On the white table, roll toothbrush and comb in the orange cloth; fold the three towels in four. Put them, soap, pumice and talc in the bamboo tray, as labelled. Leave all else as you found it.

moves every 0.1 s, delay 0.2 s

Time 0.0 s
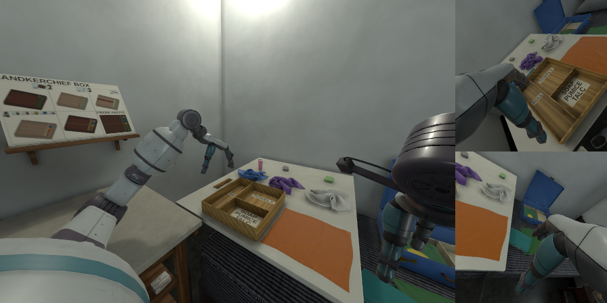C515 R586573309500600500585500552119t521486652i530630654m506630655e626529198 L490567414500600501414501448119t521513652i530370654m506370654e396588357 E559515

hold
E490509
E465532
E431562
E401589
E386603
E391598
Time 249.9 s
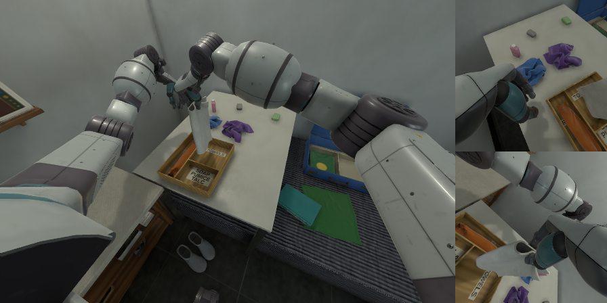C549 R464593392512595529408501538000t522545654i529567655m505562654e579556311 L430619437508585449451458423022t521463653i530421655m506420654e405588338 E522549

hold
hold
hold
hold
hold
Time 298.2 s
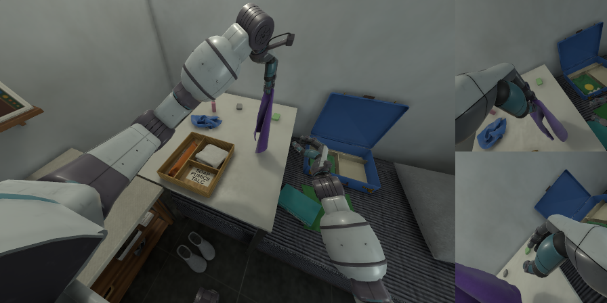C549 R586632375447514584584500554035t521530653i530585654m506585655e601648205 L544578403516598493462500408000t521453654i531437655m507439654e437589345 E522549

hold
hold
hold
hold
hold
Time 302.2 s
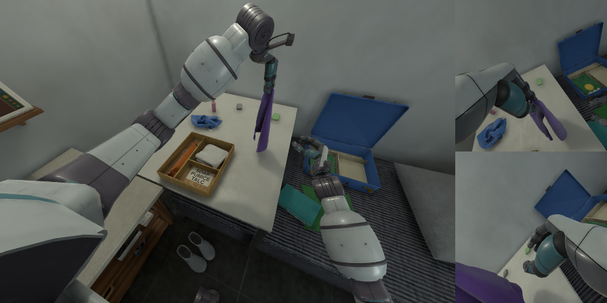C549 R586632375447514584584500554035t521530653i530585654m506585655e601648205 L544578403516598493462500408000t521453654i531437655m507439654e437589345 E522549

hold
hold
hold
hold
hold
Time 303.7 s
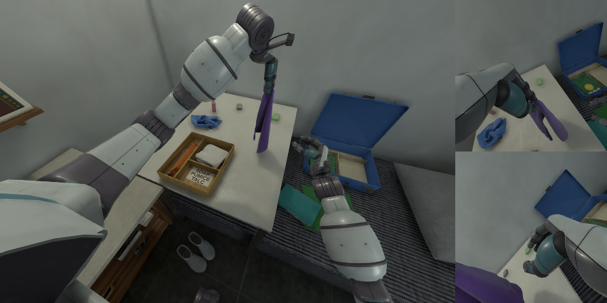C549 R586632375447514584584500554035t521530653i530585654m506585655e601648205 L544578403516598493462500408000t521453654i531437655m507439654e437589345 E522549

hold
L500499500500501500500
L500498499500507499500
L501496498500513499500
L501495498499516499500
L501494498499517499500
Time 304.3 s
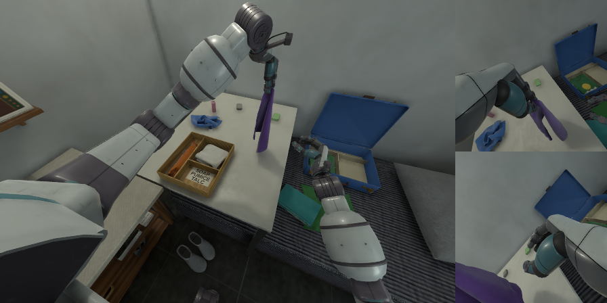C549 R586632375447514584584500554035t521530653i530585654m506585655e601648205 L544577402516598492456500410000t521453654i531437655m507439654e436589345 E522549

L501495499499517499500
L501496498499517499500
L501496498499517499500
L501496498499517498500
L501497498499516498500
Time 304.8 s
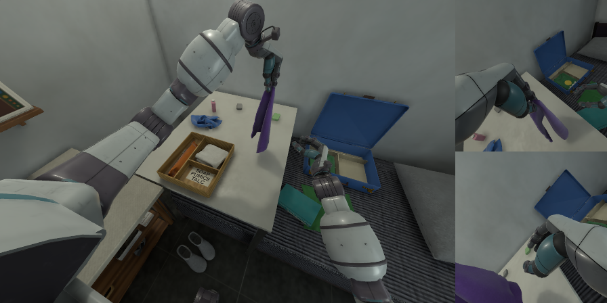C549 R586632375447514584584500554035t521530653i530585654m506585655e601648205 L544575401514598486430500428000t521453654i531437655m507439654e436587346 E522549

L501498498499516499500
L501498498499517500500
L501498499498517500500
L501499499498517500500
L501500498499516500500
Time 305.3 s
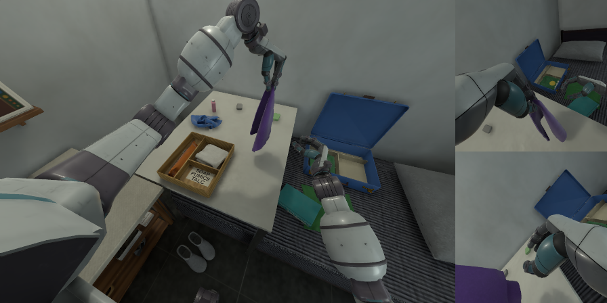C549 R586632375447514584584500554035t521530653i530585654m506585655e601648205 L545573400510598481410500455000t521453654i531437655m507439654e439584347 E522549

L501499498499516499500
L501498498499517500500
L501499498499517500500
L502500498499517500500
L502500499498516500500
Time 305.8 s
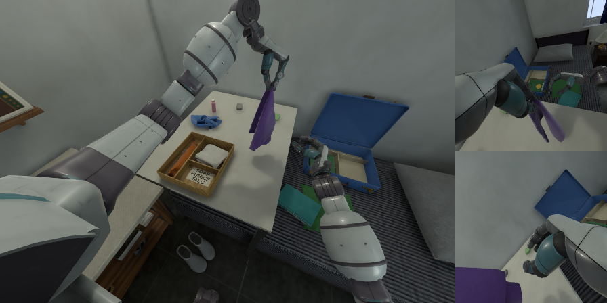C549 R586632375447514584584500554035t521530653i530585654m506585655e601649205 L545573399504597478402500482000t521453654i531437655m507439654e444581349 E522549

L502499498499516500500
L501500498499517500500
L501499498499517500500e514485504
L501498498499517500500e510480505
L501499498499515501500e507479505
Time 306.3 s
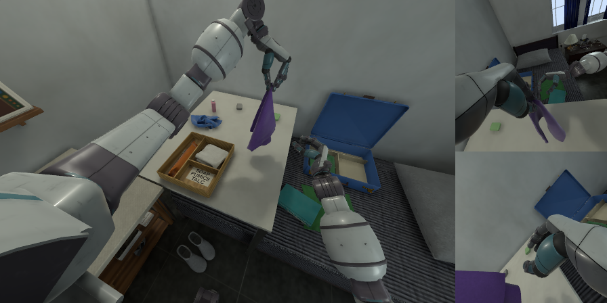C549 R586632375447514584584500554035t521530653i530585654m506585655e601648205 L546573397497597475401501516000t521453654i531437655m507439654e453575351 E522549

L500500499499510501500
L500500500
hold
hold
hold
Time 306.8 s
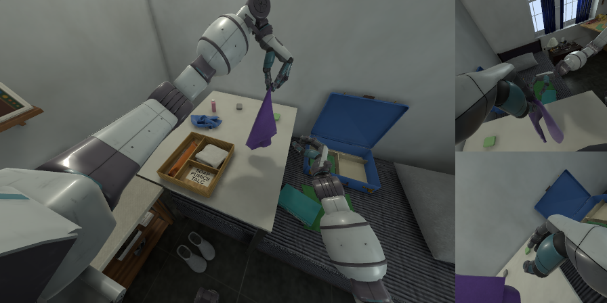C549 R586632375447514584584500554035t521530653i530585654m506585655e601648205 L546572397492597475405500530000t521453654i531437655m507439654e455569352 E522549

hold
hold
hold
hold
hold
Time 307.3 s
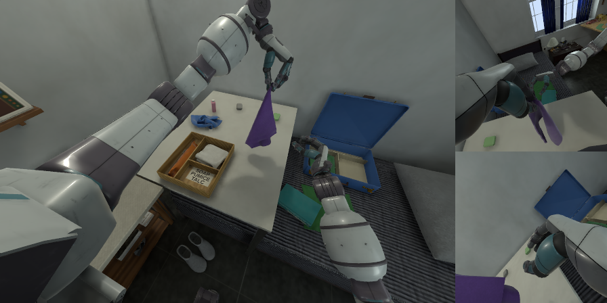C549 R586632375447514584584500554035t521530653i530585654m506585655e601648205 L546572397492597475405500530000t521453654i531437655m507439654e455569352 E522549

hold
hold
hold
hold
hold
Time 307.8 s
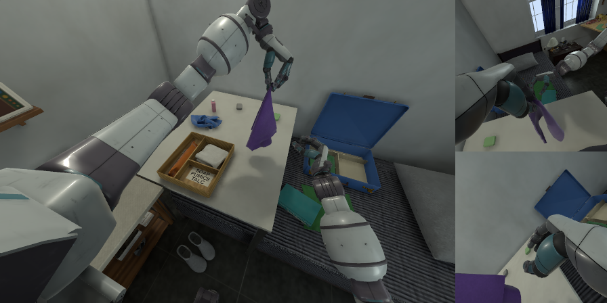C549 R586632375447514584584500554035t521530653i530585654m506585655e601648205 L546572397492597475405500530000t521453654i531437655m507439654e455569352 E522549

hold
hold
hold
hold
hold
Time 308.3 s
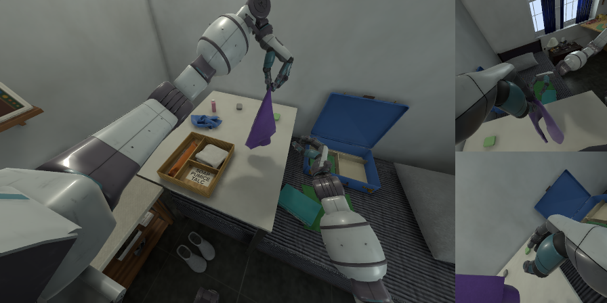C549 R586632375447514584584500554035t521530653i530585654m506585655e601648205 L546572397492597475405500530000t521453654i531437655m507439654e455569352 E522549

hold
hold
hold
hold
hold
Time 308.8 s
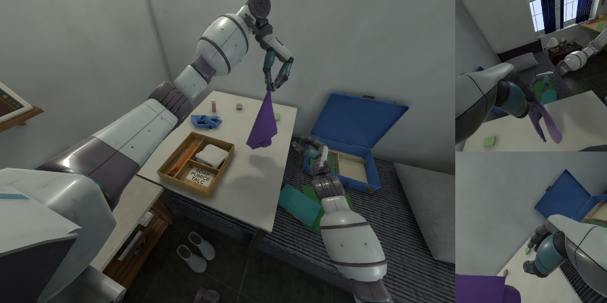C549 R586632375447514584584500554035t521530653i530585654m506585655e601648205 L546572397492597475405500530000t521453654i531437655m507439654e455569352 E522549

hold
hold
hold
hold
hold
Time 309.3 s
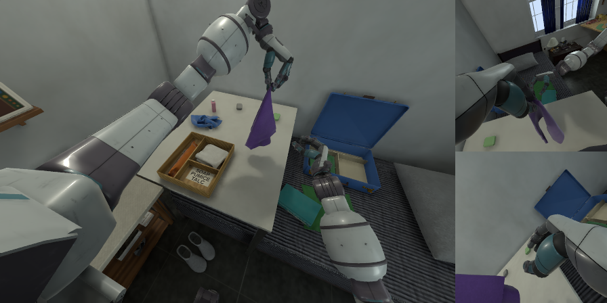C549 R586632375447514584584500554035t521530653i530585654m506585655e601648205 L546572397492597475405500530000t521453654i531437655m507439654e455569352 E522549

hold
hold
hold
hold
hold
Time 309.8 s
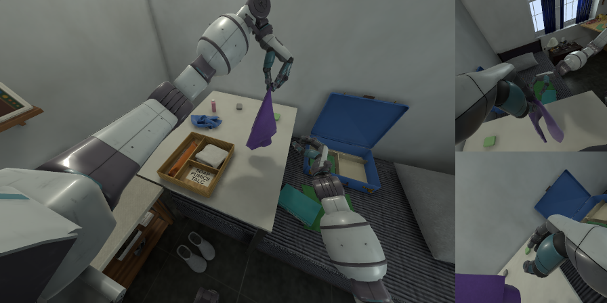C549 R586632375447514584584500554035t521530653i530585654m506585655e601648205 L546572397492597475405500530000t521453654i531437655m507439654e455569352 E522549

hold
hold
hold
hold
hold
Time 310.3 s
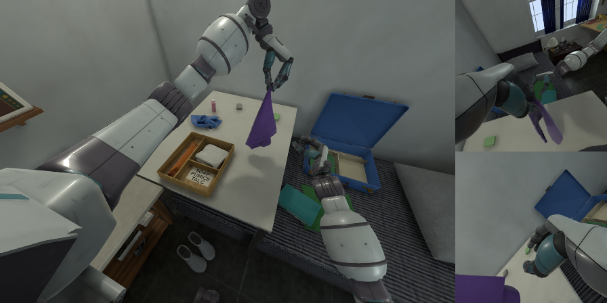C549 R586632375447514584584500554035t521530653i530585654m506585655e601648205 L546572397492597475405500530000t521453654i531437655m507439654e455569352 E522549

hold
hold
hold
hold
hold
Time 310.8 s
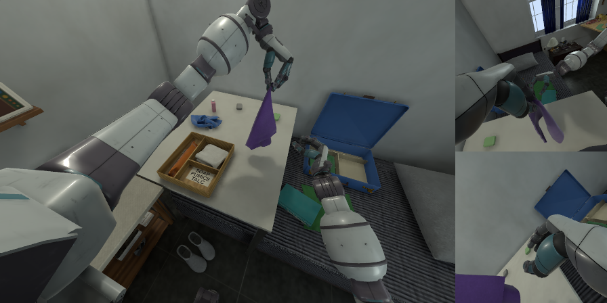C549 R586632375447514584584500554035t521530653i530585654m506585655e601648205 L546572397492597475405500530000t521453654i531437655m507439654e455569352 E522549

hold
hold
R499499499500492500500t500501500i500499500m500498500 L500500496500504500500e499497500
R499499499500485501500m500499500 L500500492500508500500e498494501
R503498498501482501500t500507499i500495499m500497499 L500499490500509500500e498492501
R502500497500482501500t500501500i500499500m500499500 L501501490500509500500e499494501
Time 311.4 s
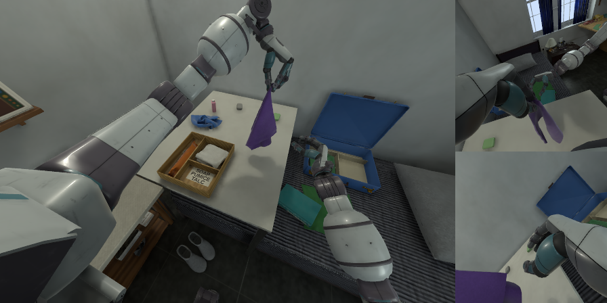C549 R585631375439513578578500562033t522531653i530585654m506584655e613642205 L546572395491597476406500535000t521453654i531437655m507439654e455568352 E522549

R502498497500483501500 L499500491500509500500e499494501
R501499497500483501500t501508498i500495499m500497499 L498501491499509500500e500494501
R502499498500483501500t500500501i500499500m500499500 L498499491499508500500e500494501
R503498499500484500500t500505499i500497499m500498499 L499498492500508500500e500494501
R502500498499484500500t499496501i500503501m500501501 L500500492500508500500e501495501
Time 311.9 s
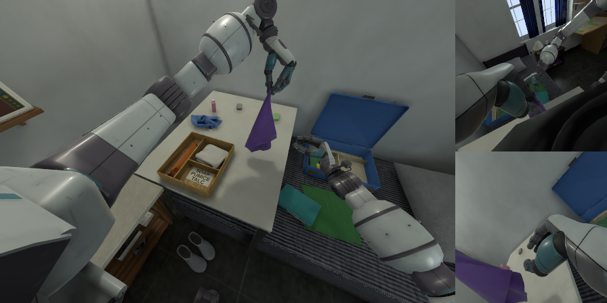C549 R584631374419511558559500581024t522537652i530580654m506582654e637620210 L545573391488597477413500549000t521453654i531437655m507439654e455566353 E522549

R502499498499484501500i500502501 L500501491499508500500e501495501
R502497498500484500500 L500499491500508500500e501493501
R500500498500483500500 L499500491500509500500e501494501
R500499499500482500500 L499499490500509500500e501493501
R500498499499481500500 L499499490499509500500e501493501
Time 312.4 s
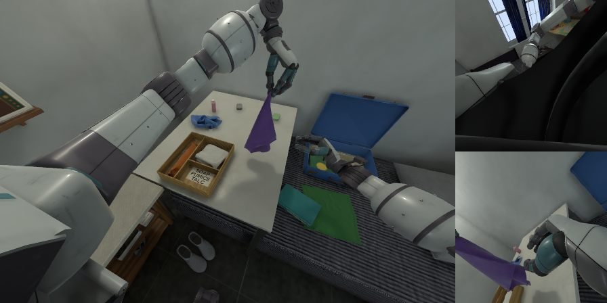C549 R583630371405509531531500595028t521534653i530582655m506582655e652589227 L545573386484597480422500563000t521453654i531437655m507439654e455562354 E522549

R498498499500481500500 L500500490499510500500e501493501
R497499499500481500500 L500501490500510500500e501494501
R498499500500483501500 L500500491500509500500e501494501
R500497500500490500500 L499498495
hold
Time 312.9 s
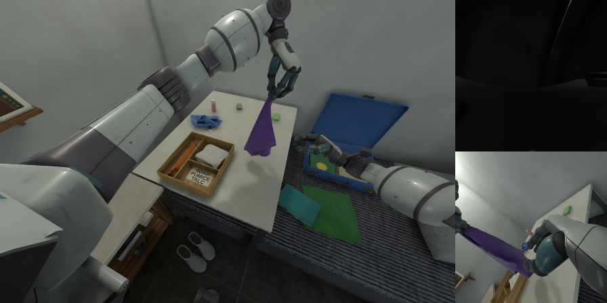C549 R582629369400507502502500600028t521534653i530582655m506582655e651580240 L544573381481597483433500574000t521453654i531437655m507439654e455559354 E522549

R500499500500499500500 L500500499
R499499500
hold
hold
hold
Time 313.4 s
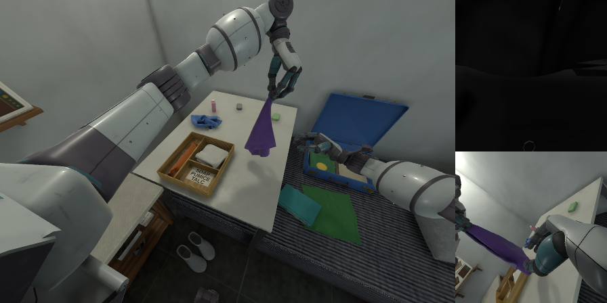C549 R582629369400507496496500600028t521534653i530582655m506582655e650579245 L544572380481597483435500576000t521453654i531437655m507439654e455558354 E522549

hold
hold
hold
hold
hold
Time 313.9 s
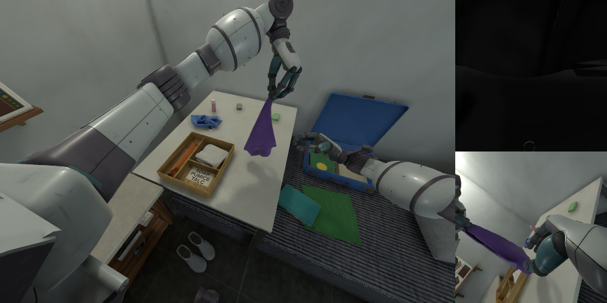C549 R582629369400507496496500600028t521534653i530582655m506582655e650579244 L544572380481597483435500576000t521453654i531437655m507439654e455558354 E522549

hold
hold
hold
hold
hold
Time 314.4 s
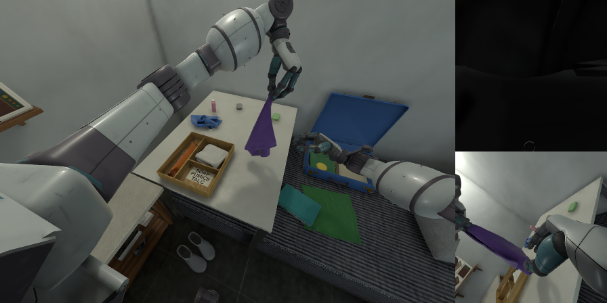C549 R582629369400507496496500600028t521534653i530582655m506582655e650579244 L544572380481597483435500576000t521453654i531437655m507439654e455558354 E522549

hold
hold
hold
hold
hold
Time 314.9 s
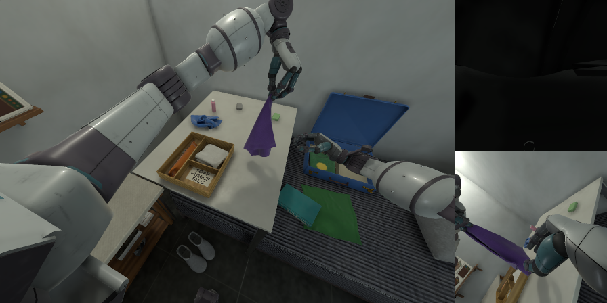C549 R582629369400507496496500600028t521534653i530582655m506582655e650579244 L544572380481597483435500576000t521453654i531437655m507439654e455558354 E522549

hold
hold
hold
hold
hold
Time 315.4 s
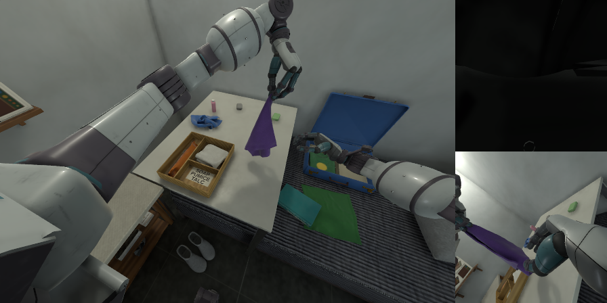C549 R582629369400507496496500600028t521534653i530582655m506582655e650579244 L544572380481597483435500576000t521453654i531437655m507439654e455558354 E522549

hold
hold
hold
hold
hold
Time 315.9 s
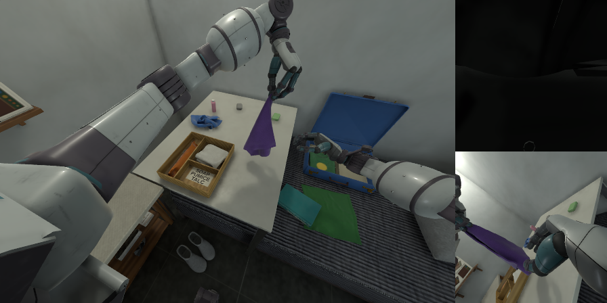C549 R582629369400507496496500600028t521534653i530582655m506582655e650579244 L544572380481597483435500576000t521453654i531437655m507439654e455558354 E522549

hold
hold
hold
hold
hold
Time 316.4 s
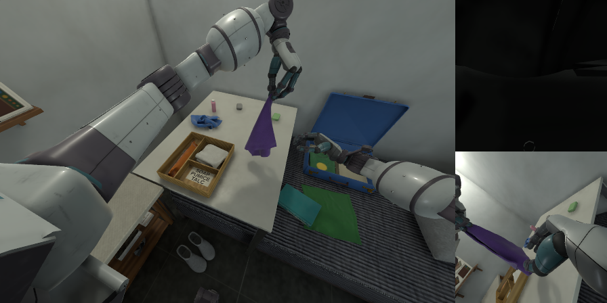C549 R582629369400507496496500600028t521534653i530582655m506582655e650579244 L544572380481597483435500576000t521453654i531437655m507439654e455558354 E522549

hold
hold
hold
hold
hold
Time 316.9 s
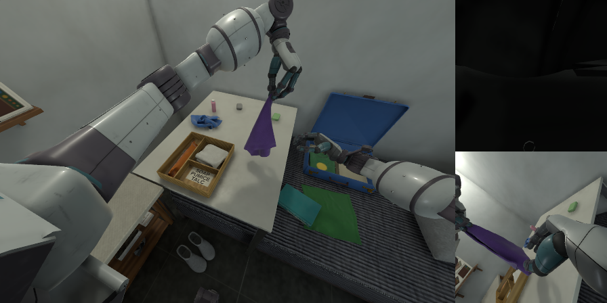C549 R582629369400507496496500600028t521534653i530582655m506582655e650579244 L544572380481597483435500576000t521453654i531437655m507439654e455558354 E522549

R490500500
R481499499
R476499499
R477499499
R477500499
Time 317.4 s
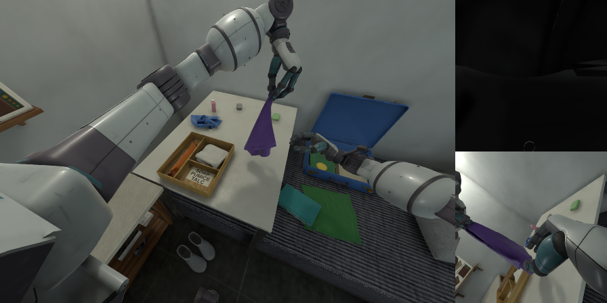C549 R577629369400507496496500600028t521534653i530582655m506582655e649579245 L544572380481597483435500576000t521453654i531437655m507439654e455558354 E522549

R478500498
R481500499
R483500499
R485500499
R486500499
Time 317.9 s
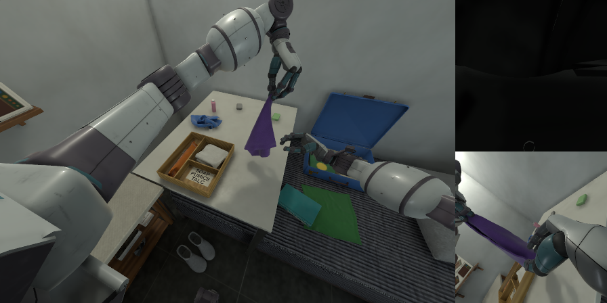C549 R565629368400507496496500600028t521534653i530582655m506582655e648581245 L544572380481597483435500576000t521453654i531437655m507439654e455558354 E522549

R487500500
R488501500
R488501500
R489501499
R489501500
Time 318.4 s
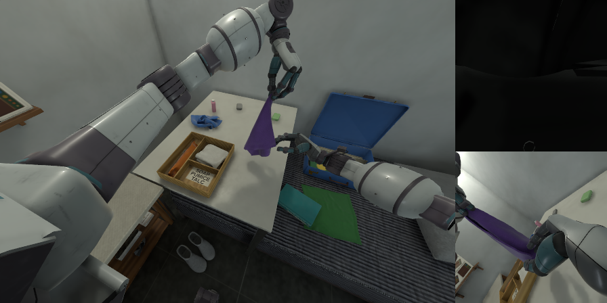C549 R558629368400507496496500600028t521534653i530582655m506582655e647583246 L544572380481597483435500576000t521453654i531437655m507439654e455558354 E522549

R489501500
hold
hold
R500500500
L500500500
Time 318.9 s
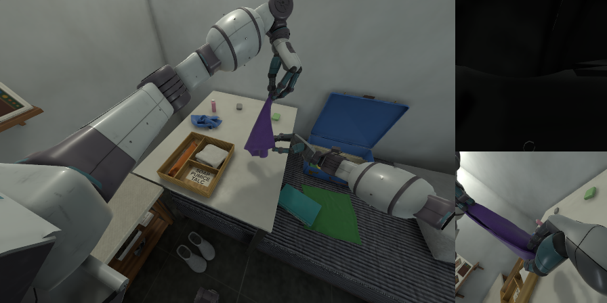C549 R554629368400507496496500600028t521534653i530582655m506582655e647584247 L544572380481597483435500576000t521453654i531437655m507439654e455558354 E522549

hold
hold
hold
hold
hold
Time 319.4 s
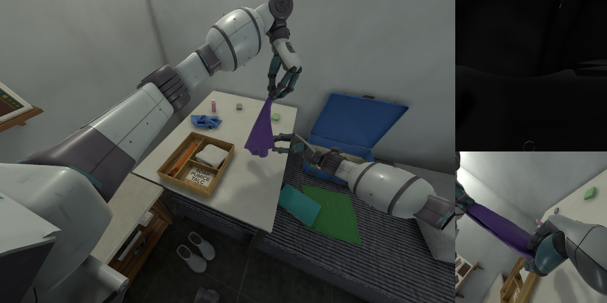C549 R554629368400507496496500600028t521534653i530582655m506582655e647584247 L544572380481597483435500576000t521453654i531437655m507439654e455558354 E522549

hold
hold
hold
hold
hold
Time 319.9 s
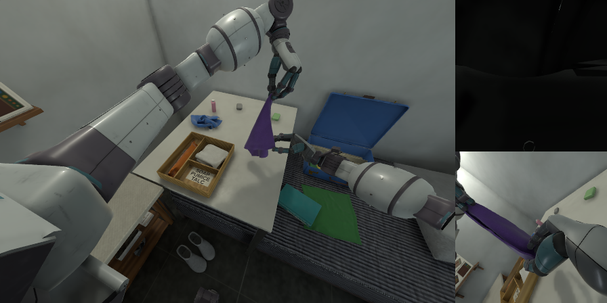C549 R554629368400507496496500600028t521534653i530582655m506582655e647584247 L544572380481597483435500576000t521453654i531437655m507439654e455558354 E522549

hold
hold
Rt500501500i500497500m500498500
Rt500505500i500494500m500495500
Ri500494500m500495500
Ri500494500m500495500
